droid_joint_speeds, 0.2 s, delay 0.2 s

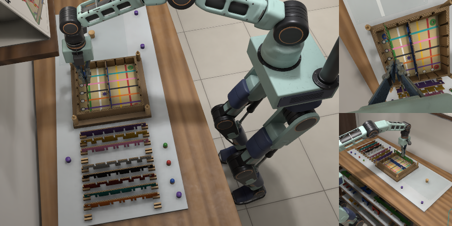R joints 20 69 24 43 -24 71 -90, 703 -144 117, 1 0 -100, -100 5 -1, 3. Torso joints 382. Base. Camera 602 793 1231, -12 -54 -83, -97 22 0

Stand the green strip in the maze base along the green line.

[0.00, 0.00, 0.00, 0.02, 0.00, -0.01, 0.01, 1.00, 0.000, 0.000, 0.000, 0.00]
